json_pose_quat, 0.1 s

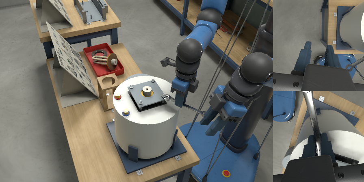R 467 48 1004, 0 0 -100, 91 41 0, 13. L 516 227 1083, 36 -12 -93, -32 -95 0, 30. Base. Camera 955 526 1691, -38 -61 -69, -85 52 1
{"right": {"position": [0.467, 0.048, 1.004], "rotation": [0.001, 0.544, 0.839, -0.001], "gripper": 0.013}, "left": {"position": [0.516, 0.227, 1.083], "rotation": [0.032, 0.968, -0.159, 0.190], "gripper": 0.030}, "base": [0.000, 0.000, 0.000]}

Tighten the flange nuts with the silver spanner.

{"right": {"position": [0.472, 0.046, 1.003], "rotation": [0.001, 0.562, 0.827, -0.001], "gripper": 0.000}, "left": {"position": [0.517, 0.227, 1.083]}}
